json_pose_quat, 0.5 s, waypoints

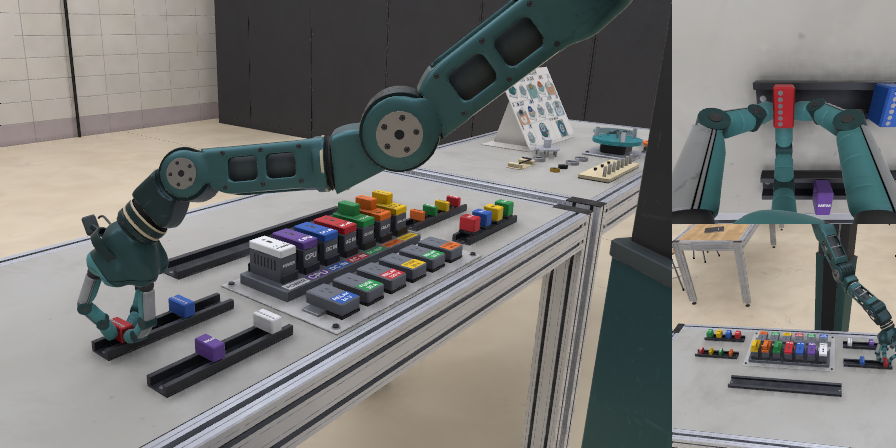R 297 572 834, 17 12 -98, 8 -99 -10, 14, tips 0 -18 151, 15 9 151, -10 6 150. Base. Camera -532 512 1245, 91 -26 -31, -27 -96 2
{"arm": {"position": [0.297, 0.572, 0.834], "rotation": [0.055, -0.994, -0.037, -0.089], "gripper": 0.014, "thumb": [0.000, -0.018, 0.151], "index": [0.015, 0.009, 0.151], "middle": [-0.010, 0.006, 0.150]}, "base": [0.000, 0.000, 0.000]}

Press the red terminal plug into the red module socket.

{"arm": {"position": [0.317, 0.544, 0.896], "gripper": 0.016, "thumb": [0.000, 0.009, 0.134], "index": [-0.018, -0.011, 0.124], "middle": [0.017, -0.010, 0.127]}}
